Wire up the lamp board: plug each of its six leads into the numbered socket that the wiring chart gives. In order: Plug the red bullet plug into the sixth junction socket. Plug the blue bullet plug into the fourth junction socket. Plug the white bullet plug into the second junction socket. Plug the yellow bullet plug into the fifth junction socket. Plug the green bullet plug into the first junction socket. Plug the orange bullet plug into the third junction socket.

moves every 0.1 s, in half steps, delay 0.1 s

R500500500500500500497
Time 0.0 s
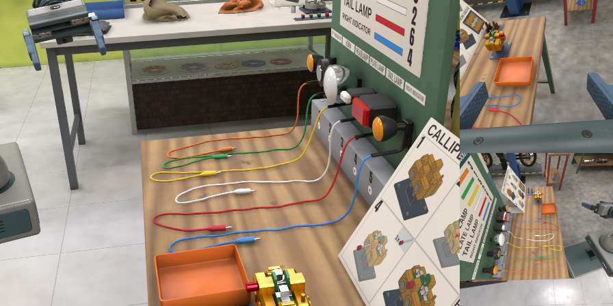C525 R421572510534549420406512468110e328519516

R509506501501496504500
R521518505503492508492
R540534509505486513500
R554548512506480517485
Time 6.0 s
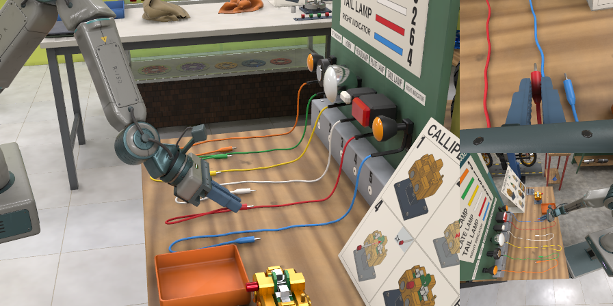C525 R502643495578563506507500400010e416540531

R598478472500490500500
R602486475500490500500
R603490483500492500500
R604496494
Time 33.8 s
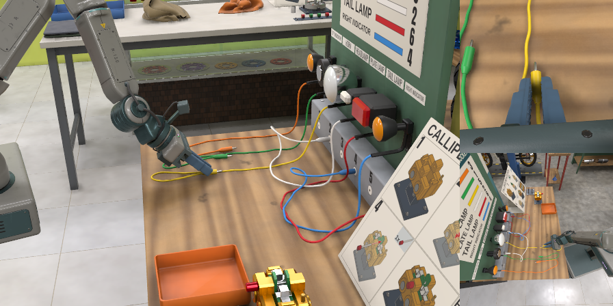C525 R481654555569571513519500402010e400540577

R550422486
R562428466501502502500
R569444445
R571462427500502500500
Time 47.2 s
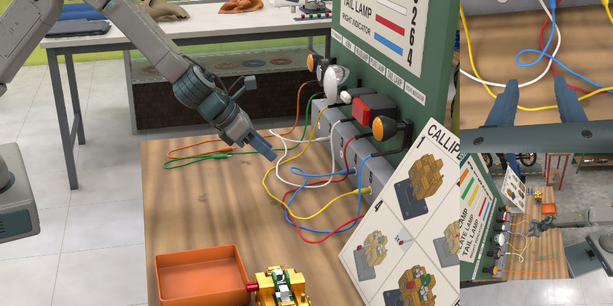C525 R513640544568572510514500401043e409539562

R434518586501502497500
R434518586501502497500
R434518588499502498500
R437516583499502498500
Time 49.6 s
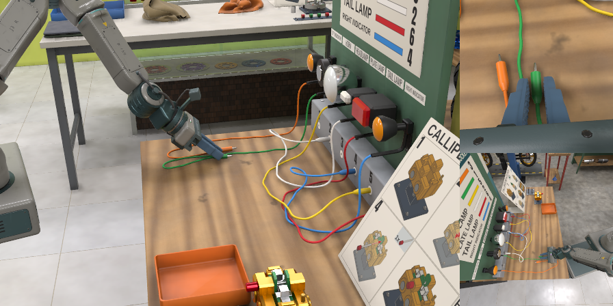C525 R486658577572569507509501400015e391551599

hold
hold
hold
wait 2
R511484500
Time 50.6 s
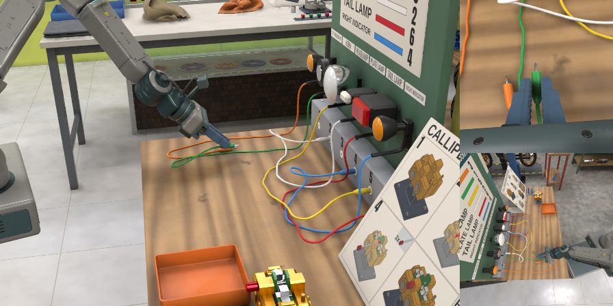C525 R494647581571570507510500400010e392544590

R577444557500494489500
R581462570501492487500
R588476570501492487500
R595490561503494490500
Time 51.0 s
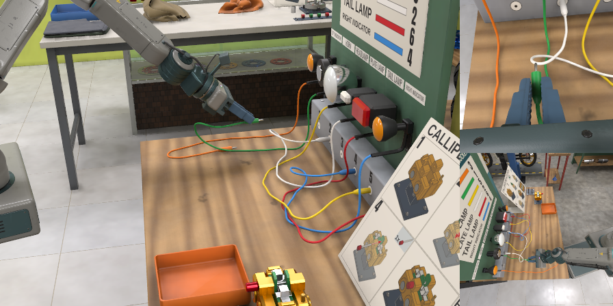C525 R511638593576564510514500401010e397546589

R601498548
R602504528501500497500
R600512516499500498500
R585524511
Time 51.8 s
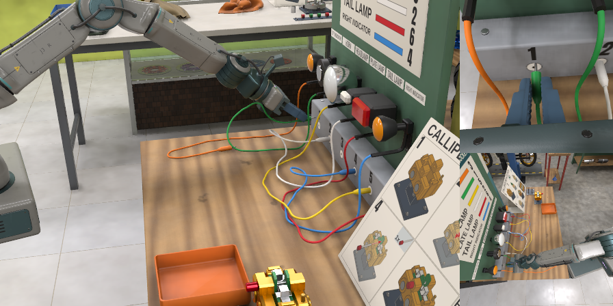C525 R543646602578562511515500401010e424565577

R509522501
R504510500
hold
hold
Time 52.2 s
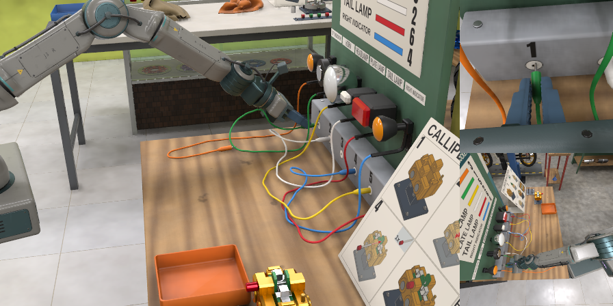C525 R544649602578562511515500401010e425568578

R498504501
R494504500501500502500
R493506498500500504500
R497504497499500509500
R499504498497500510500
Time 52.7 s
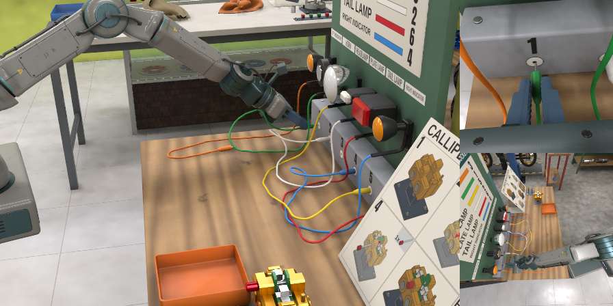C525 R543649602577563511515500401010e426567575

R500502500499500509500
R501502504
R507500502
R509500501
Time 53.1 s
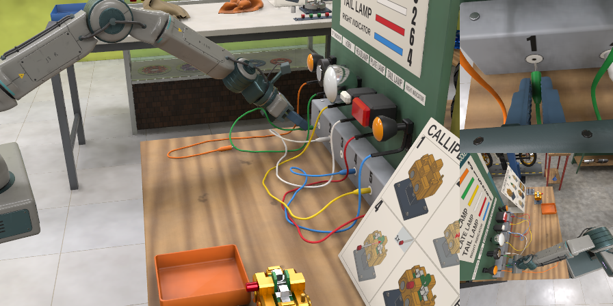C525 R544650603573567511515500401010e429567569

R511500500
R509500501
R500500500500500500500
hold
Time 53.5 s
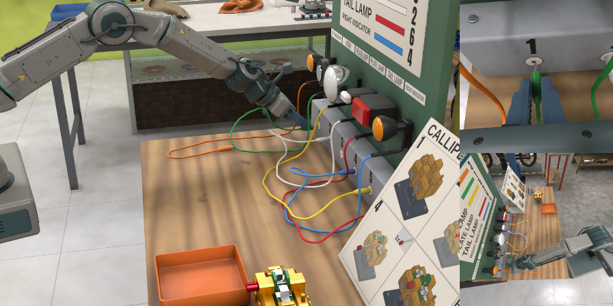C525 R544650603573568511515500401010e430568568

hold
hold
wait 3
R499500503
R497498503
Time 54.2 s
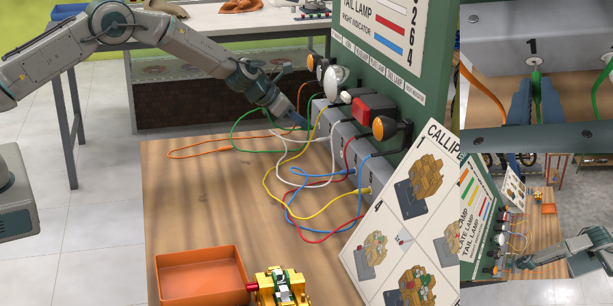C525 R544650603573568511515500401010e430568569

R496496501
R500496500
R503498501
R505498502
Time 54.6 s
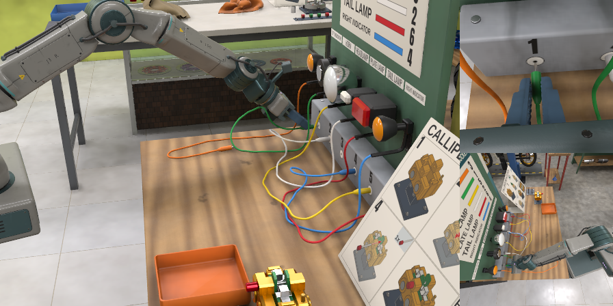C525 R544649603573568511515500401010e430567569

R507500502
R509500501
hold
hold
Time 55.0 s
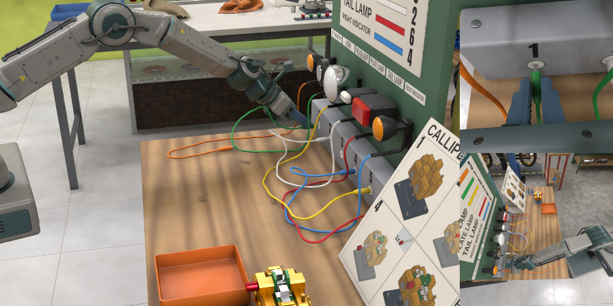C525 R545649603573568511515500401010e430569568

hold
R504500500
R509500501
R513502501
R516502503
R514500503
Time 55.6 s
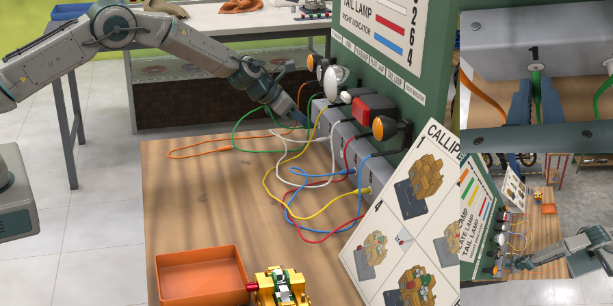C525 R546649603572568511515500401010e432570567

R518500504501498497500
R523500504
R523500504
R523500504
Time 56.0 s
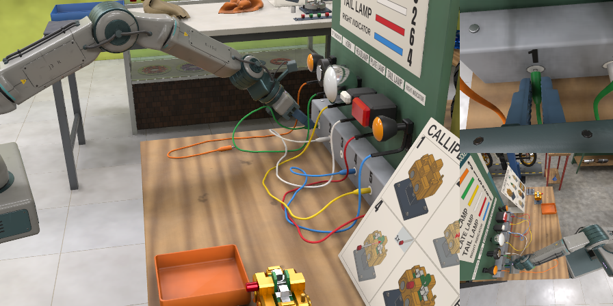C525 R547649604572569511515500401010e433572565

R516502503
hold
hold
R505502502
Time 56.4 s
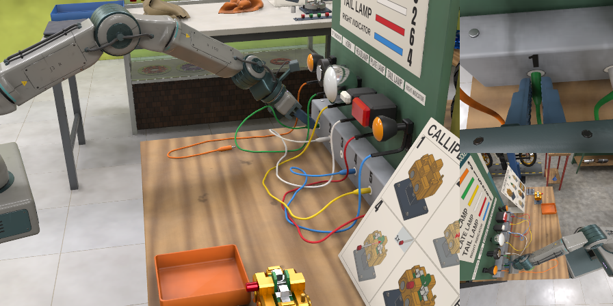C525 R548649604572569511515500401010e433572565

R498500501
R496500501
hold
hold
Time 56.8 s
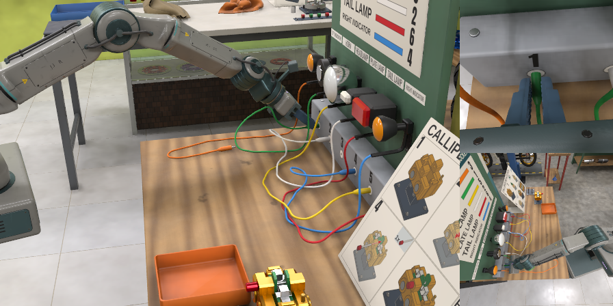C525 R548649604573567511515500401010e432571567

R498500501500500500515
R496498500
R482486496
R464470494
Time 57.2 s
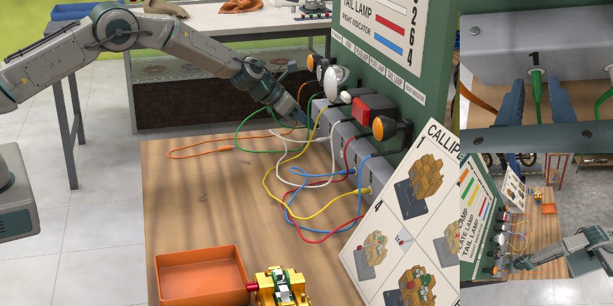C525 R546648604573567511515500401025e431569567

R439452491
R419444489
R406448483
R401462479501500502504
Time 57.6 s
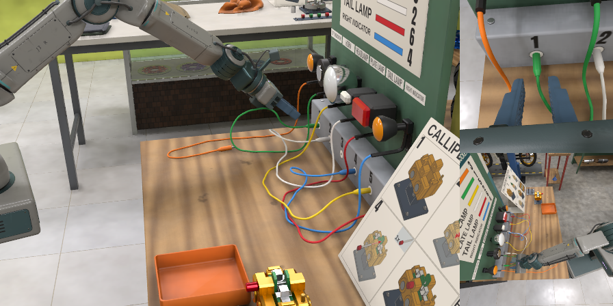C525 R531638601573567512516500401025e418552571

R399486473499496503500
R397508470499492503511
R399528469500490504500
R401536468500490504505e438488546
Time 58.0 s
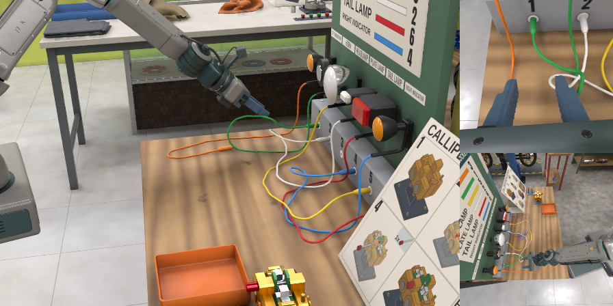C525 R510639596572568515521500402040e400543582

R407540466499490503500e450494538
R414538468499492503500e459498532
R433530476499494503500
R453520483499496503500
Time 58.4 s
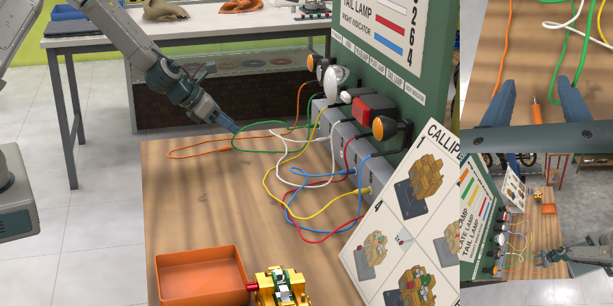C525 R492646589569569519526500403045e391542588

R476512492
hold
hold
R500500500
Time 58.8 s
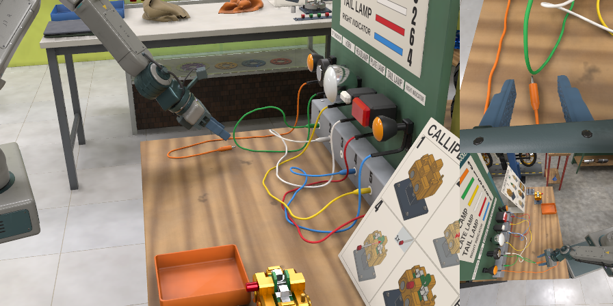C525 R489647588569570519527500404045e390542589

hold
hold
R499500498
hold
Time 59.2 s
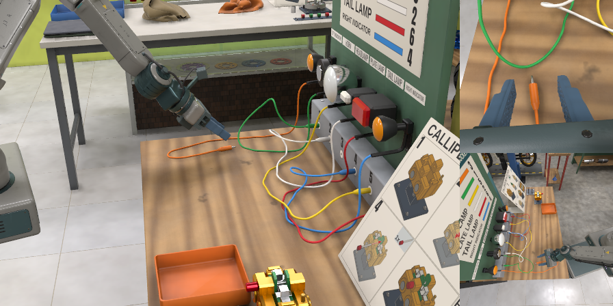C525 R489647588569570519527500404045e390542589

hold
hold
R499514503500494500476
R498530505500490500474
R498540505500490500500
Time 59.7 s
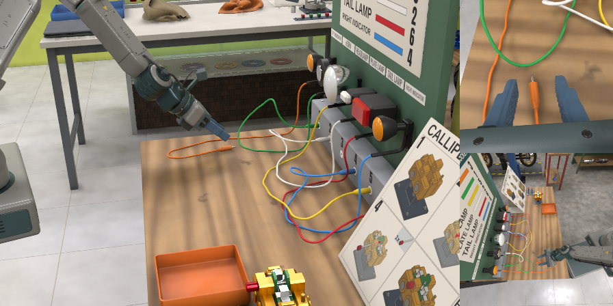C525 R489650588568570522530500405019e392544590

R498540505500494500500
R499534503
R499526503
R500514500
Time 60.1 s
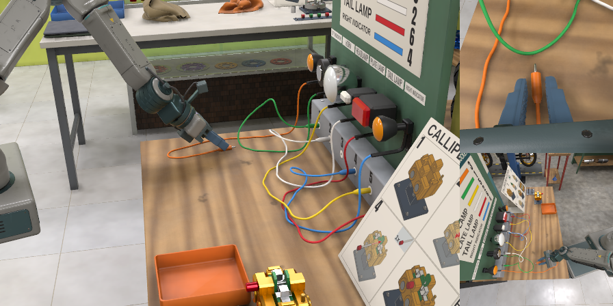C525 R489657589567570523533500405019e395550595

hold
hold
R499498498500500500496
hold
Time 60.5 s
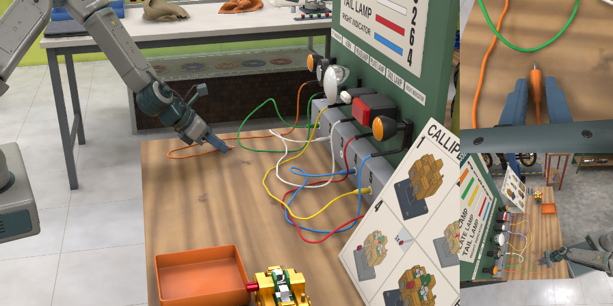C525 R488658589568570523533500405015e395550595

R500500500
R500500500500500500484
hold
R500500500
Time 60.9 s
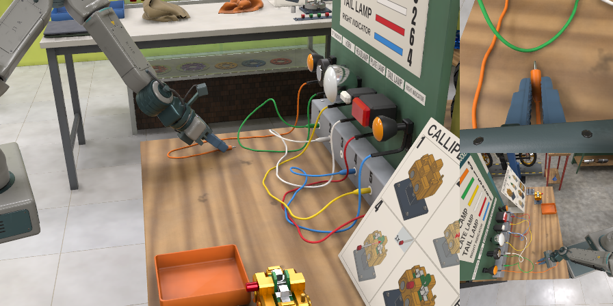C525 R488658589568570523533500405010e395550595

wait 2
R509478501
R522454501
R537430491
R549422476
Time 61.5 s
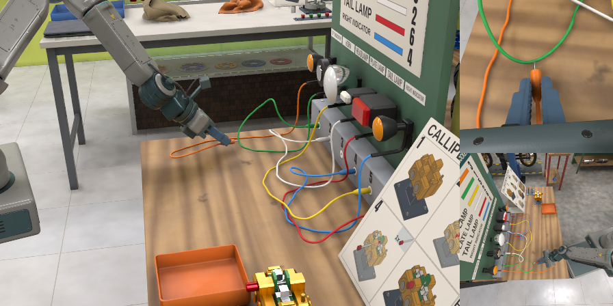C525 R492650589568570523533500405010e395544589

R560430450500508500500
R565446427500514500500
R564466414500516500500
R563478406500514500500
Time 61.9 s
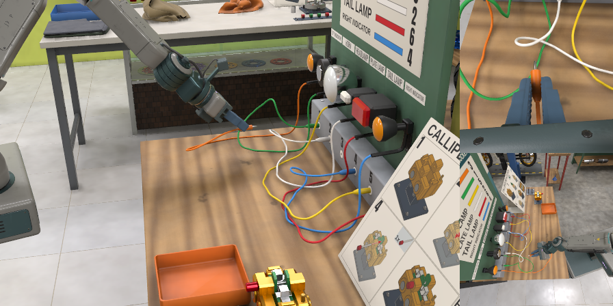C525 R505638576569570518525500403010e400538574

R565486406500516500500
R572490412500516500500
R585498435500512500500
R597504458500506500500
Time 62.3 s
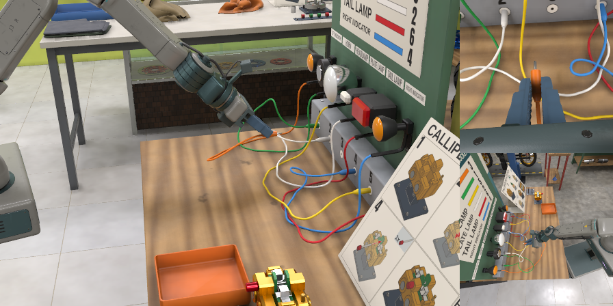C525 R521636558571570511516500401010e411541564

R603512485
R600518506
R585526516498500501500
R568534516
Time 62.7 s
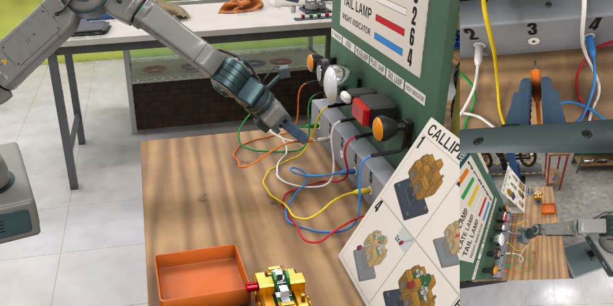C525 R541640557570570510514500401010e424555564

R547540512
R531540508
R517532505
R510522503
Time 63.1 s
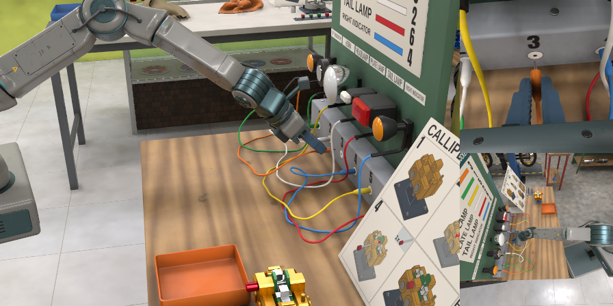C525 R548647558570570510514500401010e430565565

hold
R501504502
hold
hold
hold
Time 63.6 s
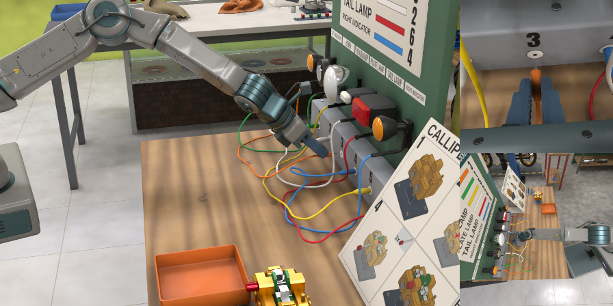C525 R549649558571570510514500401010e431567565

R503500501
R504502500
R506502500
R506502500
R509500501
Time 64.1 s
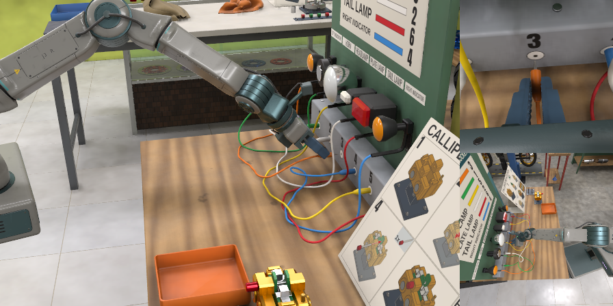C525 R550649558571570510514500401010e431568565

R510500503
R511498502
R509500501
hold
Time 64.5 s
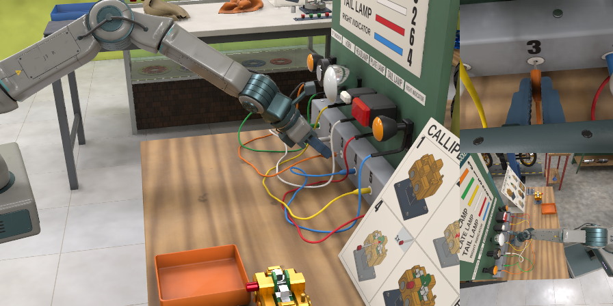C525 R552649558571570510514500401010e432570566

R503500501
hold
R503500501
hold
R507500502
R510500503
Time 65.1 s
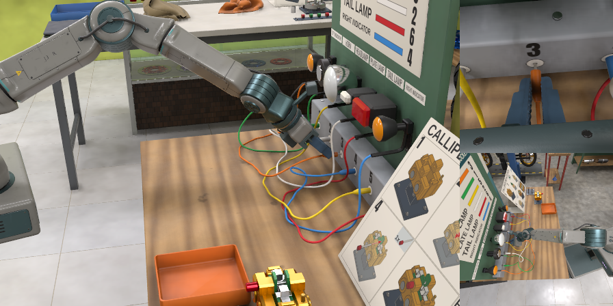C525 R552649559570570510514500401010e432571566

R514500503
R514500503
R514500503
R517500505
